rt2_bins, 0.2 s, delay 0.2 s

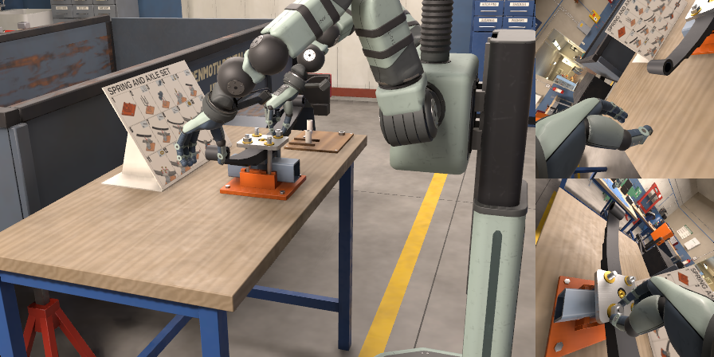R 438 -50 943, 2 2 -100, 72 69 3, 6, tips 12 26 104, 13 52 105, 6 37 55, -8 34 49. L 433 380 998, 0 -1 -100, -97 25 0, 40, tips 37 -22 103, 17 -75 105, 6 -75 107, -11 -74 102. Base. Camera -107 1451 1388, 34 -88 -34, -94 -35 -3

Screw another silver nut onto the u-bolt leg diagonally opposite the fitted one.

0 128 128 127 128 128 127 255 128 128 128 128 128 128 128 128 128 128 128 128 128 128 128 128 128 128 129 128 128 128 128 128 128 128 128 128 128 128 128 128 128 128
